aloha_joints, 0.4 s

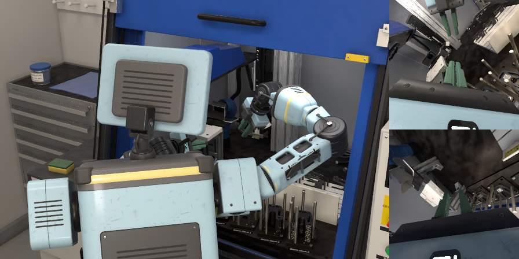R joints -14 112 49 100 -65 64 -82, 531 -379 257, 44 32 -84, -84 -20 -51, 22. L joints 80 -7 -60 112 13 -73 -22, 444 -211 258, 63 -73 -25, -51 -15 -85, 2. Torso joints 445. Base. Camera -1259 38 1083, 91 -12 -41, -14 -99 -2
[1.401, -0.125, -1.049, 1.959, 0.234, -1.282, -0.376, 0.02, -0.249, 1.953, 0.848, 1.742, -1.132, 1.121, -1.427, 0.20, 0.445, 0.000, 0.000, 0.000]

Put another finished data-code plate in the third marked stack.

[1.555, -0.070, -1.138, 1.982, 0.419, -1.388, -0.615, 0.00, -0.297, 1.977, 0.771, 1.451, -1.182, 1.286, -1.309, 0.20, 0.446, 0.000, 0.000, 0.000]
